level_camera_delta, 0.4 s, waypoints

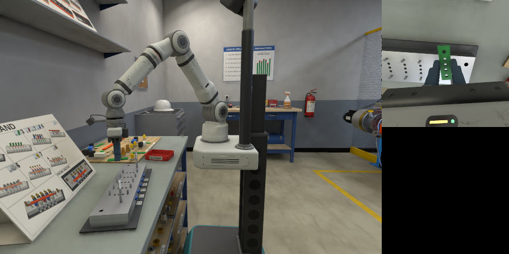R -290 248 753, -1 100 0, -25 0 97, 21. Base. Camera 347, 0 18 98, 100 2 0

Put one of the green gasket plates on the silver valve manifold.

R553497342499516499488 B500500500
